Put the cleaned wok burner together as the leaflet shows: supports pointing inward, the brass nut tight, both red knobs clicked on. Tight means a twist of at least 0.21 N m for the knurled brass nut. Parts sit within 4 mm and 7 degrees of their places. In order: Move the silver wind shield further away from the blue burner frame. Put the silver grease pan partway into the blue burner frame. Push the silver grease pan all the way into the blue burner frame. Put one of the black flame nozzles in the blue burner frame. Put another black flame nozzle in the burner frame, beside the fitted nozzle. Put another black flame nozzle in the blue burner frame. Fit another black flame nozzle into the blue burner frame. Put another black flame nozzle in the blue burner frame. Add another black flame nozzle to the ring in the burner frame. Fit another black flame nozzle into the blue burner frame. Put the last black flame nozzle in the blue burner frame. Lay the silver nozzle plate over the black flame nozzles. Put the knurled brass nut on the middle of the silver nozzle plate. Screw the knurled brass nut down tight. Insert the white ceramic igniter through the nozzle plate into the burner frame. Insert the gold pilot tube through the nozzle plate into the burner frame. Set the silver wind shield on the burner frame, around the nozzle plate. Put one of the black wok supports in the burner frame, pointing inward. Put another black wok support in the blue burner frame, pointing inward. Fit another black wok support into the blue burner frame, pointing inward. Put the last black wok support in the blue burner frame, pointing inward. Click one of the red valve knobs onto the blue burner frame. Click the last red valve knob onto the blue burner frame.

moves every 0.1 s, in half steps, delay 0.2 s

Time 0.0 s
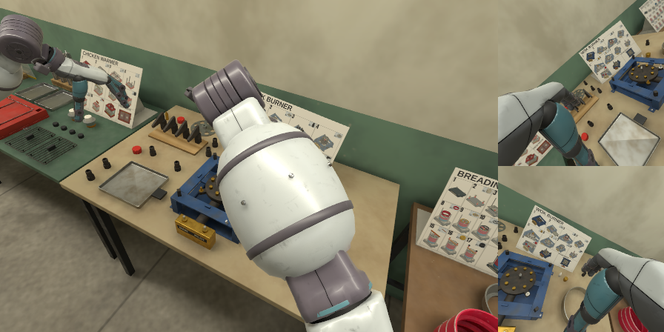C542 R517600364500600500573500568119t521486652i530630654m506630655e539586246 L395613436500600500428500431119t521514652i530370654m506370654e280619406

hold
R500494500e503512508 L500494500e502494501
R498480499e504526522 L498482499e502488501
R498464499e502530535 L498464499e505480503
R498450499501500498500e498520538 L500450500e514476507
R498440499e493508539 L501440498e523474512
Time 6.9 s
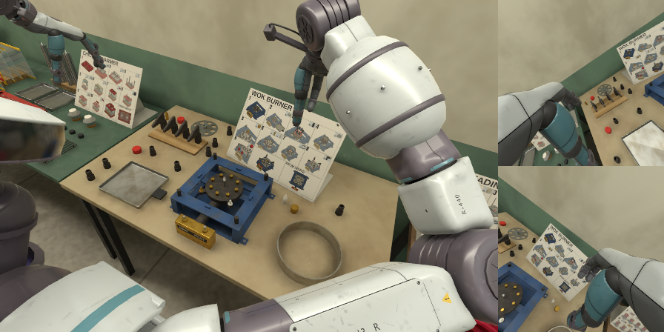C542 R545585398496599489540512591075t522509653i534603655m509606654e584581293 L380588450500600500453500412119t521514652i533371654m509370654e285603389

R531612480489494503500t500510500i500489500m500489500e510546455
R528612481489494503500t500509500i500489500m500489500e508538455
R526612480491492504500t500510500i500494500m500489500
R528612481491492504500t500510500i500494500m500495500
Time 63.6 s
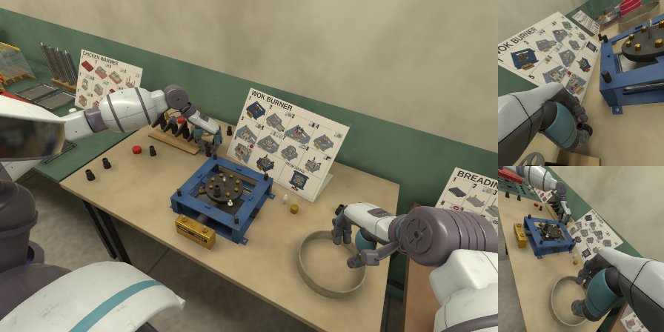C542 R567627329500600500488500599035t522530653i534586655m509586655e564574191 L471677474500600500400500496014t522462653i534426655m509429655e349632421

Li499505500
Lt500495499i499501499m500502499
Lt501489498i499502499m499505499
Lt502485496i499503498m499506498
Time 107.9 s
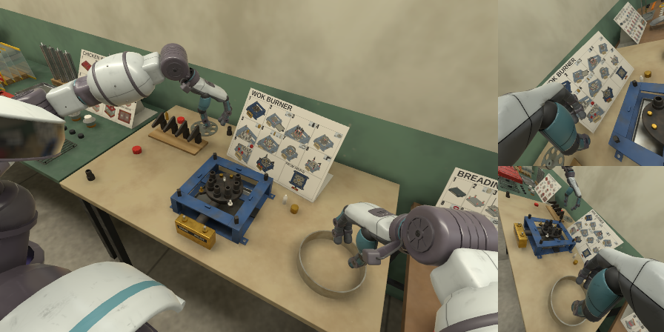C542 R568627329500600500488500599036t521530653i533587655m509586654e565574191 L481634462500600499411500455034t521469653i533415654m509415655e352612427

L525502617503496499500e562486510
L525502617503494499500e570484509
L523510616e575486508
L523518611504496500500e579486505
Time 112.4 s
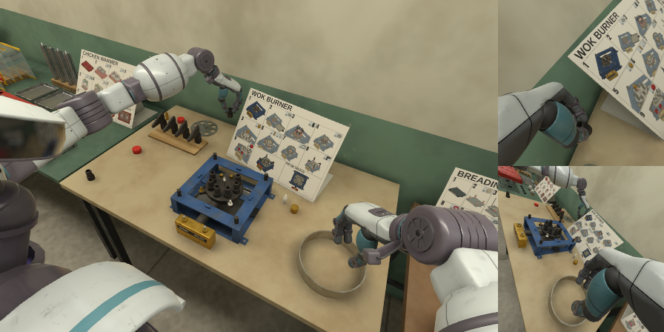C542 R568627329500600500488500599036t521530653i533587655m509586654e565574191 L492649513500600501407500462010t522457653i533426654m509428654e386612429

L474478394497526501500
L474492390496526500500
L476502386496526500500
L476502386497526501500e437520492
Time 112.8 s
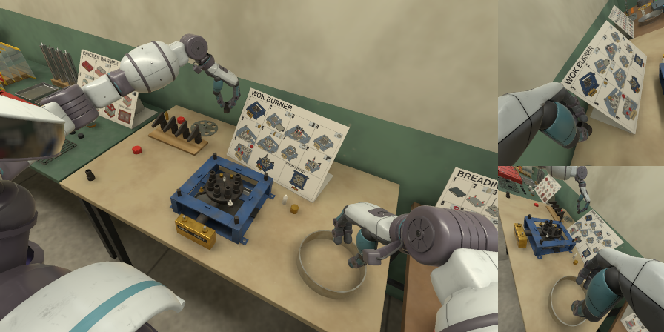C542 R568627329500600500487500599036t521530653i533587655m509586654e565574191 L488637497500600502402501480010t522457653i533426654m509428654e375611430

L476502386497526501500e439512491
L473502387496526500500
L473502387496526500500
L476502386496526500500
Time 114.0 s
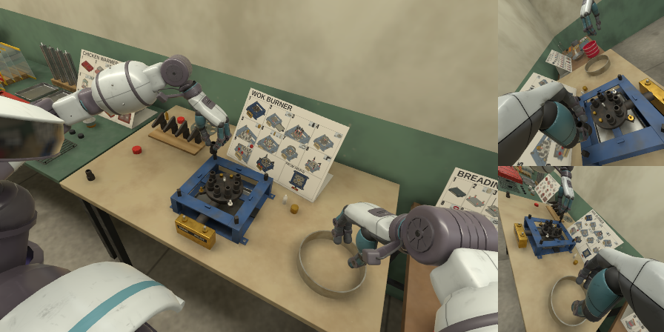C542 R567627329500600500487500599036t521530653i533587655m509586654e565574191 L482637430500600501405500533010t522457653i533426654m509428654e355620426

L506562492497512501500e506526492
L499546497498506499500e497518494
L498524499
hold
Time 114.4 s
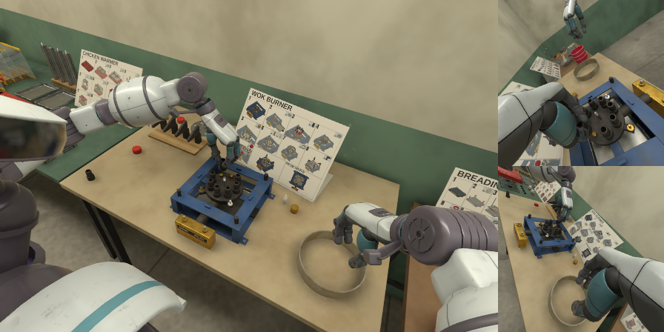C542 R568627329500600500487500599036t521530653i533587655m509586654e565574191 L489648422499600500411499545010t522457653i533426654m509428654e363626425

L502498501
hold
hold
L494504499500502500500
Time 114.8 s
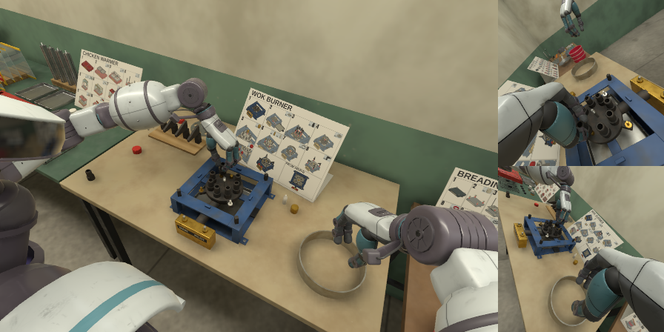C542 R568627329500600500487500599036t521530653i533587655m509586654e565574191 L489652422500600500411500545010t522457653i533426654m509428654e362628425

L492508498498502499500
L492516498498502499500
L496520498
L498520499
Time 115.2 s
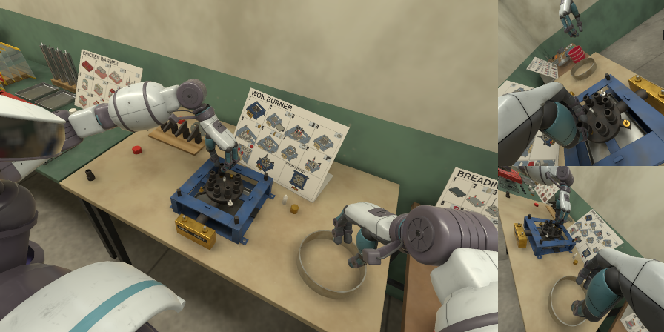C542 R568627329500600500487500599036t521530653i533587655m509586654e565574191 L488653422500600499411500546010t522457653i533426654m509428654e361628425

L500514500
L500508500
hold
hold
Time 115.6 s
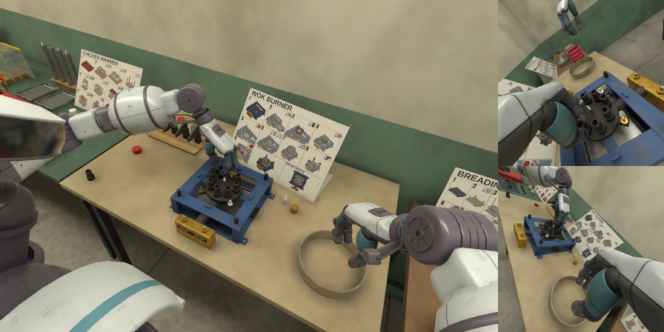C542 R568627329500600500487500599036t521530653i533587655m509586654e565574191 L488656422500600499412501547010t522457653i533426654m509428654e360630424

hold
Lt500493498i500503499m500503499
L500498500t499500500i500501500m500501500
Lt500501500i500499500m500499500
hold
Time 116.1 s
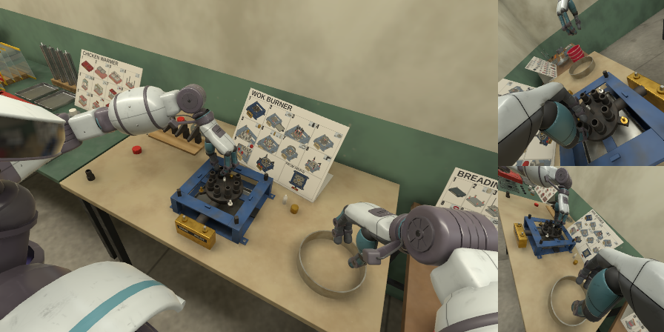C542 R568627329500600500487500599036t521530653i533587655m509586654e565574191 L488656422500600499412501547010t522457653i534426654m509427655e360630424

Lt500500499i500498500m500499500
Lt500501500m500499500
Lt500505500i500495500m500495500
L500496500t500510500i500491500m500490499
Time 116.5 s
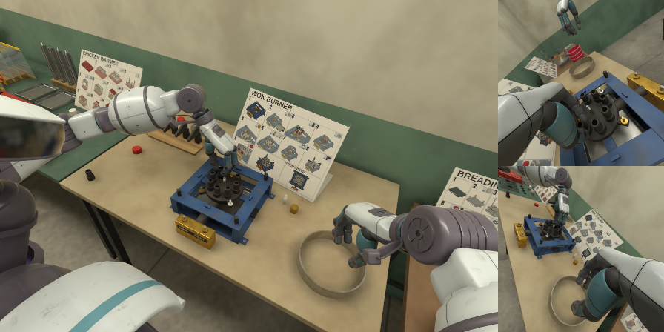C542 R568627329500600500487500599036t521530653i533587655m509586654e565574191 L488656422500600499412501547014t522459653i534424655m509426655e360630424

L500482500i500491500m500490500
L496468500i500495500
L472458501i500499500m500498500
L445460505
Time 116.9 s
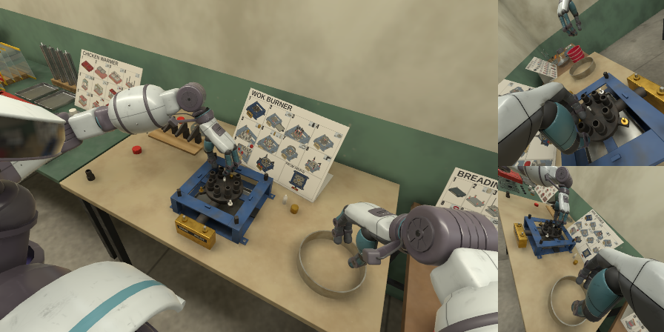C542 R568627329500600500487500599036t521530653i533587655m509586654e565574191 L488654422500600499412501547032t522468653i534415655m509416655e360630424

L414470509e425478492
L396484509e403482483
L389496510e393484476
L389500510
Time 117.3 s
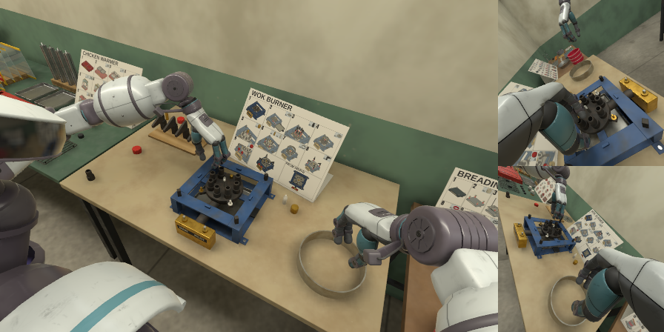C542 R568627329500600500487500599036t521530653i533587655m509586654e565574191 L476647423500600500412500547034t522469653i534415655m509415654e352626424

L389500510499500502500
L389502510
L387500509
L387500509e399470452
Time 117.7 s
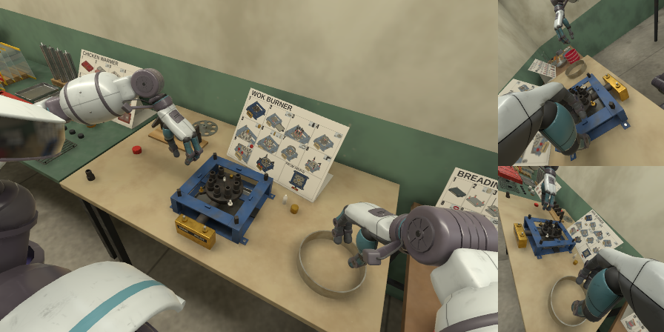C542 R568627329500600500487500599036t521530653i533587655m509586654e564574191 L453646424501600500411501547034t522469653i534415655m509415654e330623418

L387500509e401462448
L388502512
L389502510
L389500510
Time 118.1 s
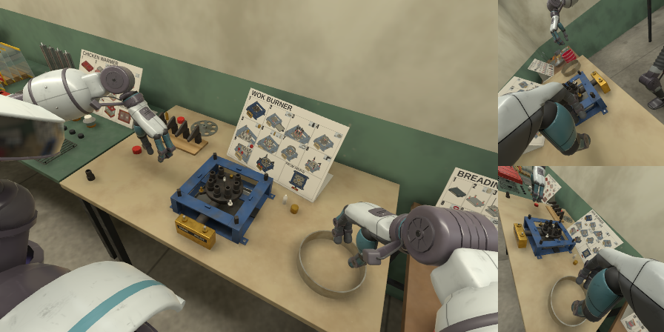C542 R568627329500600500487500599036t521530653i533587655m509586654e564574191 L431646426500600500411500547034t522469653i534415655m509415654e310617408

L387500509
L387502509
L389506510
L389514510
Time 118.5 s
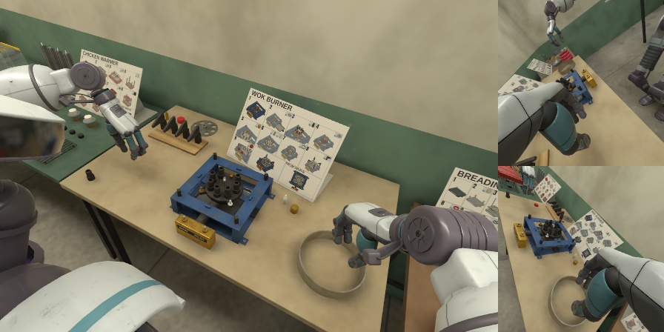C542 R568627329500600500487500599036t521530653i533587655m509586654e565574191 L408646428500600500411501547034t522469653i534415655m509415654e292609395

L392528509
L397540507
L404554506
L411562506
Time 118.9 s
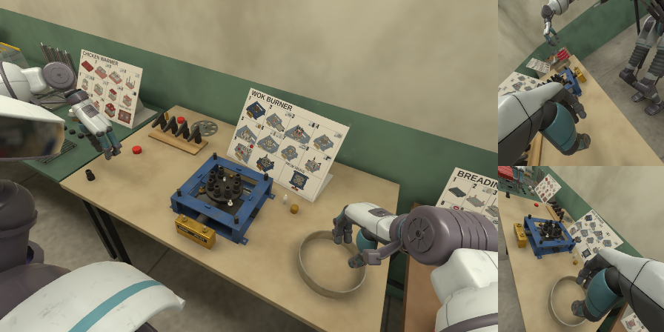C542 R568627329500600500487500599036t521530653i533587655m509586654e565574191 L386650429501600500411501546034t522469653i534415655m509415654e278596381

L423562505
L436554505
L458544503
L477536501e495500493
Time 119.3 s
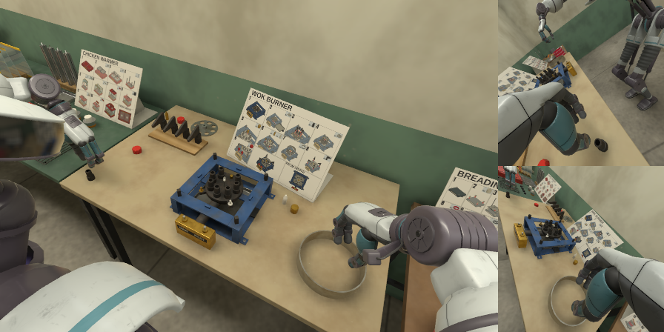C542 R568627329500600500487500599036t521530653i533587655m509586654e565574191 L370662430500600499411501546034t522469653i534415655m509415654e272586372

L489520499e497506496
L497506501
hold
hold
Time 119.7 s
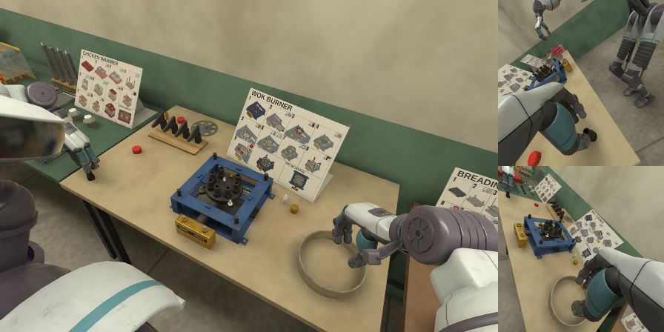C542 R568627329500600500487500599036t521530653i533587655m509586654e565574191 L365668431500600499411501546034t522469653i534415655m509415654e271585370

L500500500
L500502500t500498500i500502500m500502500
L501510503t500495500i500505500m500505500
L500520504500498500500
L500530504t500495500i500505500m500505500
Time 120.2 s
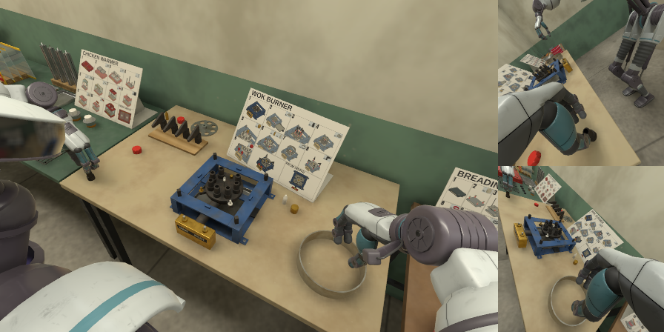C542 R568627329500600500487500599036t521530653i533587655m509586654e565574191 L365668431500600499411500546032t522468653i534416655m509416654e271585370

L499536502t500496500i500505500m500505500
L500534500t499496500i500505500m500505500
L500526500t499496500i500505500m500505500
L500512500t500496500i500505500m500505500
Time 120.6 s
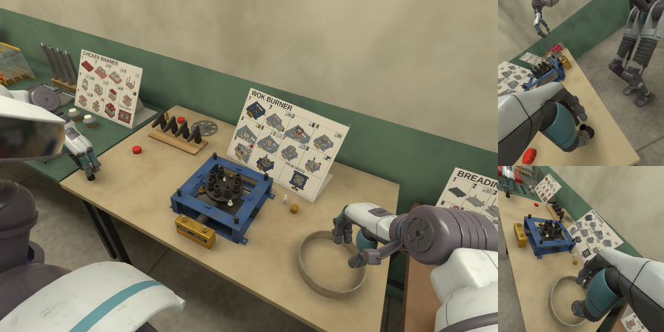C542 R568627329500600500487500599036t521530653i533587655m509586654e565574191 L365674431500600499411500545019t522462653i534423655m509423654e271587371

L500504500t500496500i500505500m500505500
Lt500501500i500505500m499500500
Lt500497499i500501499m500502499
Lt501491497i499503498m500504497
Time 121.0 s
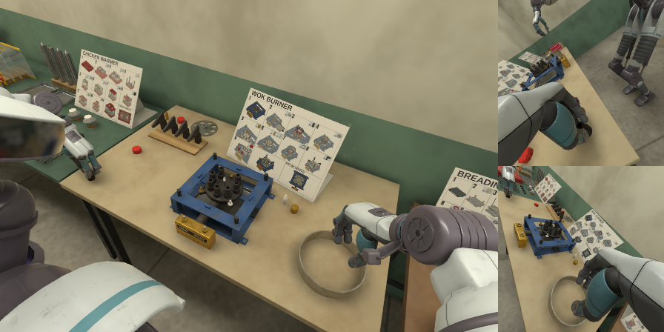C542 R568627329500600500487500599036t521530653i533587655m509586654e565574191 L365676431500600499411500545012t521460654i534428655m509427655e272588372

Lt501488497m500505498
Li499504499
hold
hold
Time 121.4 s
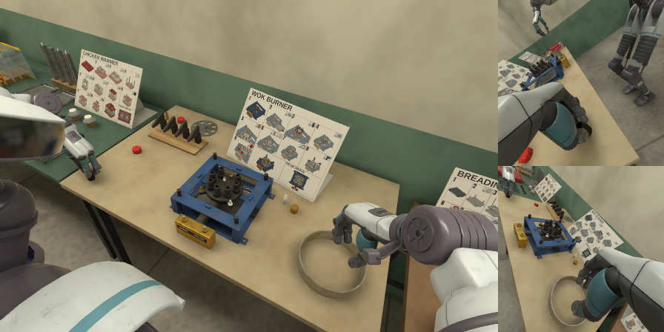C542 R568627329500600500487500599036t521530653i533587655m509586654e565574191 L365676432500600499411500545010t522458653i534428654m509427654e272588372

Lt500491498
hold
hold
L500482500
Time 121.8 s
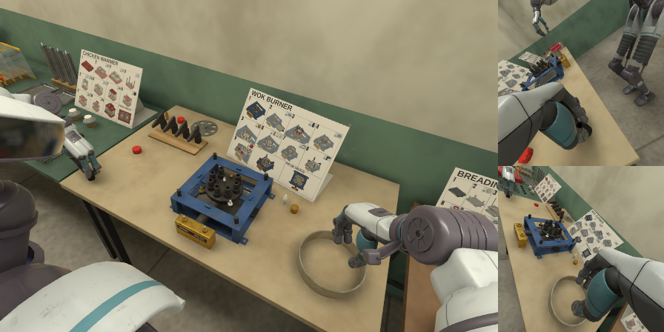C542 R568627329500600500487500599036t521530653i533587655m509586654e565574191 L365676432500600499411500545010t522458653i534428655m509427655e272588372

L500462500500498500500
L499436502502492501500t500491497m499506497
L500416500500484500500
L499398502500480500500t500490496i499505498
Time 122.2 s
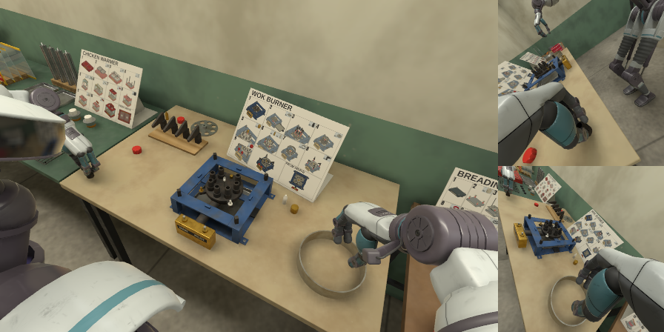C542 R568627329500600500487500599036t521530653i533587655m509586654e565574191 L365672432500600500411500545010t522458653i534428655m509427655e271586371

L504390500500478500500t501489496
L520390501500476500500t501487496i499506498m500507497
L541398499498476499500
L570426496498476499500
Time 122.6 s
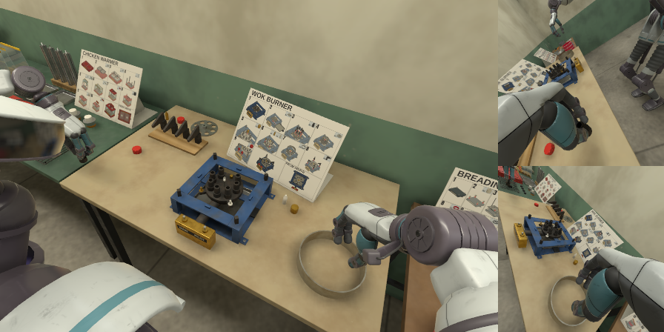C542 R568627329500600500487500599036t521530653i533587655m509586654e565574191 L365651432499600500405499532009t522458652i534429654m508427654e269579365

L593452494500476500500
L609478494501476498500
L615490492501476498500
L617498491501476498500
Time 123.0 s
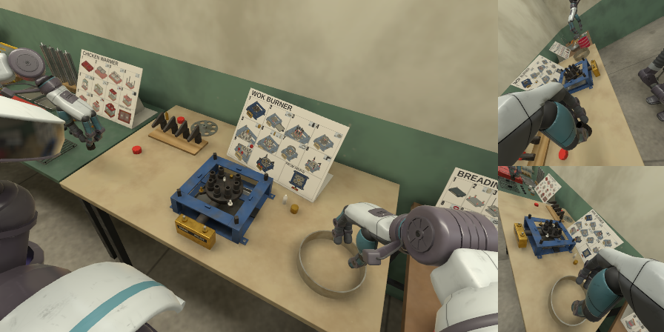C542 R568627329500600500488500599036t521530653i533587655m509586654e565574191 L380637431499600499401499515009t522457653i534429654m509427654e270580367

L617500491501478498500
L616502493501478498500e556578574
L617502491501476498500e566568577
L617500491501476498500e577566578
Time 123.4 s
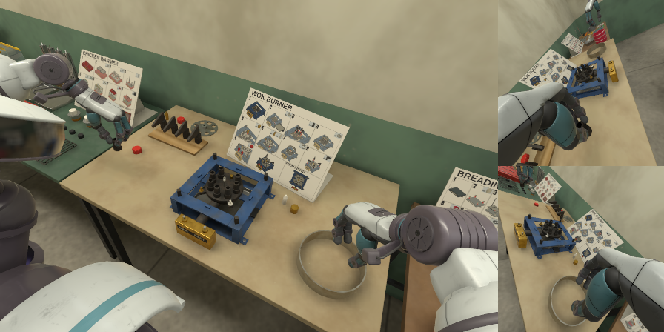C542 R568627329500600500487500599036t521530653i533587655m509586654e565574191 L403637429499600499400499499009t522457653i534429654m509427654e278595381

L618502489501476498500t499488496
L617500491503476499500
L617502491503478499500
L617500491503478499500
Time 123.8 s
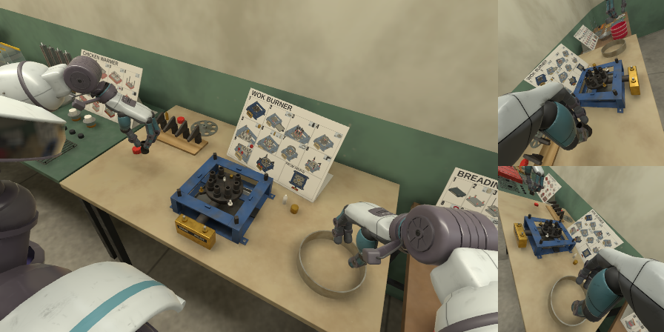C542 R568627329500600500488500599036t521530653i533587655m509586654e565574191 L426637427499600498402499482008t522457652i534429654m509427654e293609397

L617502491503476499500
L616502490503476499500e620532560
L616502490502478501500
L616500490502478501500
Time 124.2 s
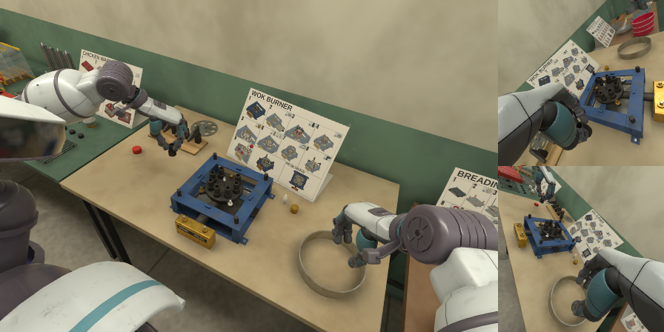C542 R568627329500600499487501599036t521530653i533587655m509586654e565574191 L450637426499600499406499466008t521457652i534430654m509427654e316620411

L618502489503476499500
L616504489503476499500
L616506490503476499500e630510527
L613514491502478501500e628508519
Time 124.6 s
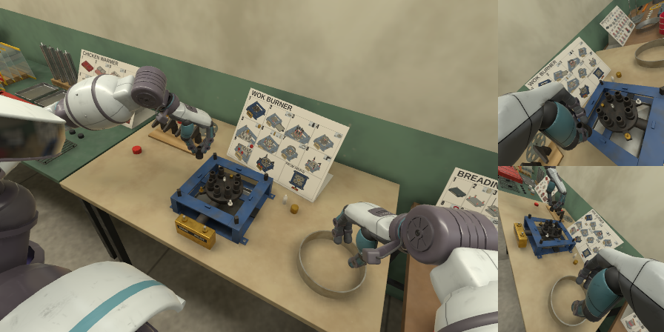C542 R568627329500600499487501599036t521530653i533587655m509586654e565574191 L473637424500600499413499451008t521457652i534430654m509427654e341625421

L606526492502478501500e616512511
L575548494502480501500e578526498
L540564496503482499500e537534490
L512564499e504532488
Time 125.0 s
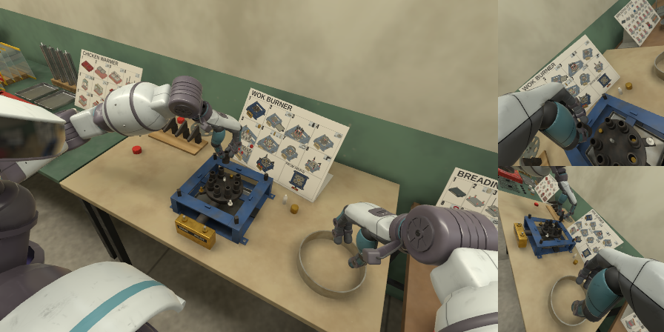C542 R568627329500600499488501599036t521530653i533587655m509586654e565574191 L495641423499600499422498438008t521457652i534430654m509427654e367628425

L500552500503496499500
L497528501
hold
L500502500500500500500
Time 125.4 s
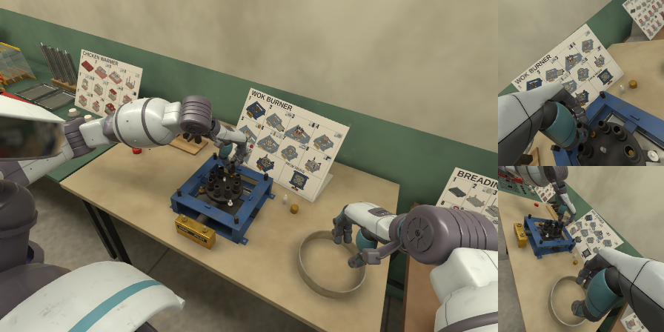C542 R568627329500600500487500599036t521530653i533587655m509586654e565574191 L498652423500600500426499432008t521457652i534430654m509427654e371633423

hold
hold
hold
L498502490
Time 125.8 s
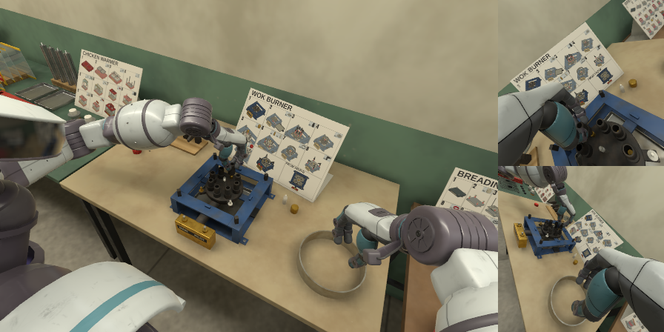C542 R568627329500600500487500599036t521530653i533587655m509586654e565574191 L498653423500600500426499432008t521457652i534430654m509427654e371634423

L499504481498500499500
L498512483
L499516493
L500518500
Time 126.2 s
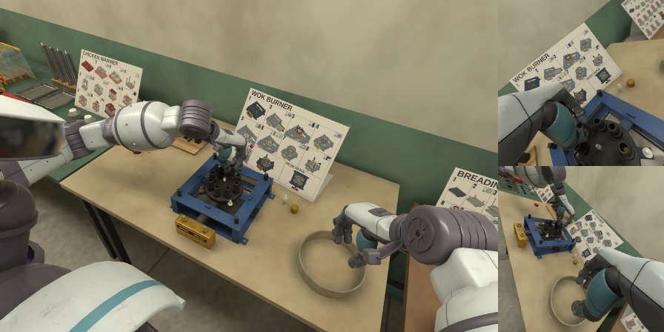C542 R568627329500600500487500599036t521530653i533587655m509586654e565574191 L497653420500600499426499432008t521457652i534430654m509427654e371635423

L500514500
hold
hold
L500502500
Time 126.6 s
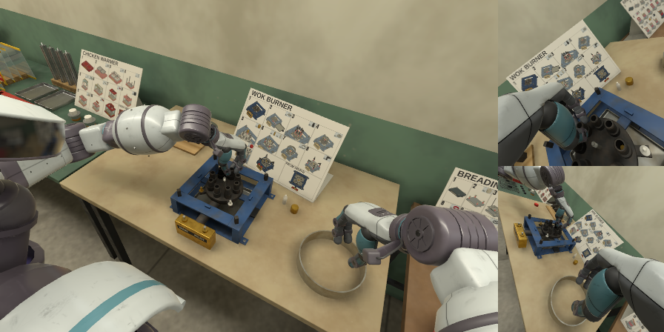C542 R568627329500600500487500599036t521530653i533587655m509586654e565574191 L497656420500600499426499432008t521457652i534430654m509427654e370637422

hold
hold
Lt499494498i499502499m500504498
Lt500499500i500501500m500501500
L500500500t500501500i500499500m500499500
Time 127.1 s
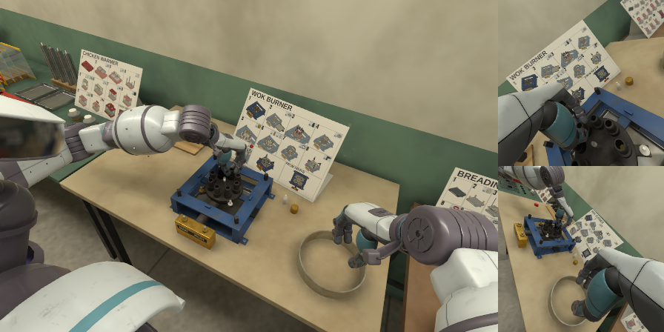C542 R568627329500600500487500599036t521530653i533587655m509586654e565574191 L497656420500600499426499432009t521457652i534430654m509427654e370637422

Li500499500
Li500498500m500499500
Lt500501500m500499500
Lt500505500i500494500m500494500
L500498500t500510500i500489500m500489500
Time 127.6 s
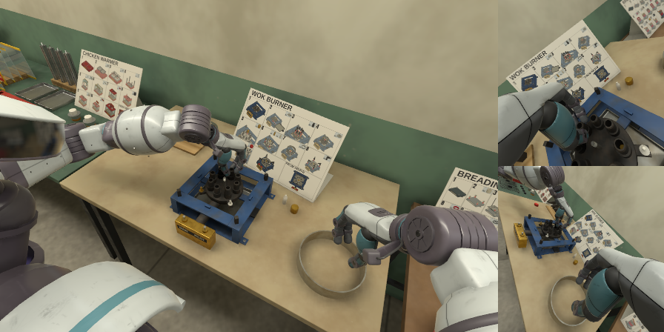C542 R568627329500600500487500599036t521530653i533587655m509586654e565574191 L497656420500600499426499432013t521460653i534428654m509426654e370637422

L499484502t500512500i500487500m500488500
L498466508t500510500i500489500m500490500
L491448527500498500500t500505500m500495500
L484438548500496500500e490460515
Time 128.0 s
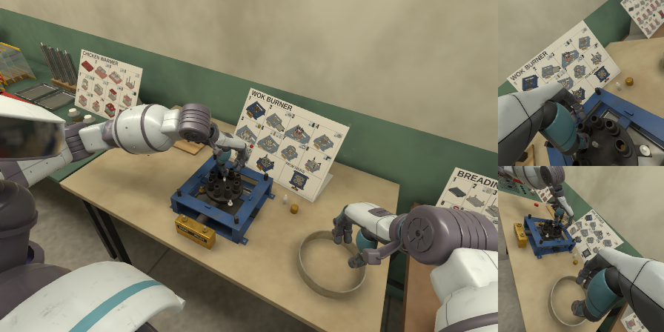C542 R568627329500600500487500599036t521530653i533587655m509586654e565574191 L497655420500600499426499432035t521470653i534416654m509414654e370637422

L477432567500492500500e485452517
L473430578500490500500
L469434585500490500500
L469440590500492500500
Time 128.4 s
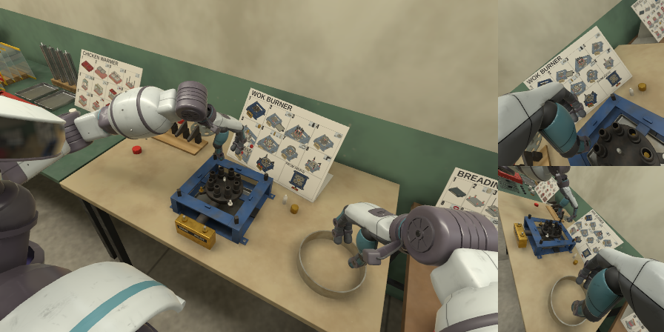C542 R568627329500600500487500599036t521530653i533587655m509586654e565574191 L494642430500600499429499430042t521474653i534411654m509411654e369629425

L466452595502492501500
L465462601502490501500
L464480603502490501500
L464492603500490500500e477482501
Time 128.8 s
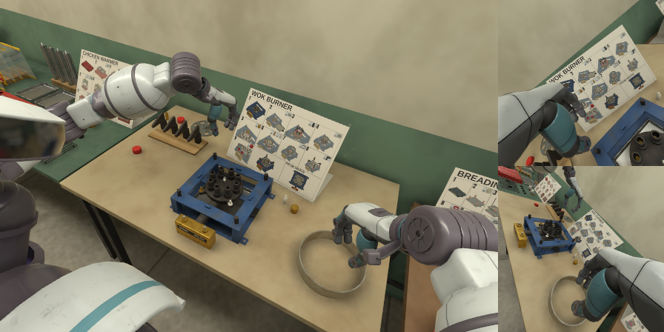C542 R568627329500600500487500599036t521530653i533587655m509586654e565574191 L487631449500600499433499426042t521474653i534411654m509411654e365622427

L462508604501490498500e473488500
L462518604503490499500
L464536599502490501500
L466548595502490501500
